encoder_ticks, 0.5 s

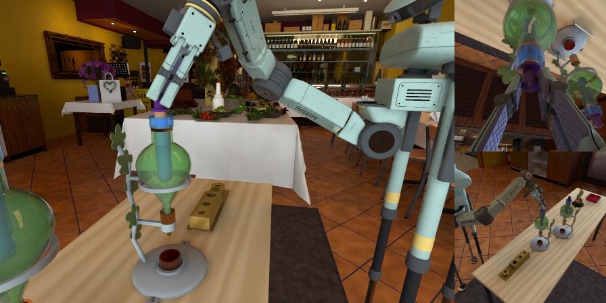R joints -6 115 -65 70 -94 99 -139, 688 441 391, 40 30 -87, -61 79 0, 22. Torso joints 547. Base. Camera 423 858 416, 30 -91 -28, -95 -31 0
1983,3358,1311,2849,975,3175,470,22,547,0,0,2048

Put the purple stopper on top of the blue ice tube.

1994,3334,1299,2880,968,3157,485,13,547,0,0,2048
